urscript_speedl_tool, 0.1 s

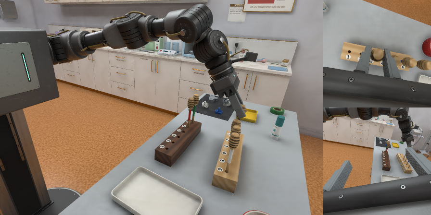R -265 67 243, 52 12 85, 80 -40 -44, 110. L 243 232 496, 51 83 -25, -43 -1 -90, 24. Camera 1265, 1 42 91, 100 -3 0

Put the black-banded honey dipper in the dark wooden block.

speedl(in_tool([0.000, 0.000, 0.000, 0.00, 0.00, 0.00]), a=5) # right
rq_move(0) # right
speedl(in_tool([-0.077, -0.008, -0.128, -0.03, -0.01, 0.09]), a=5) # left
rq_move(255) # left
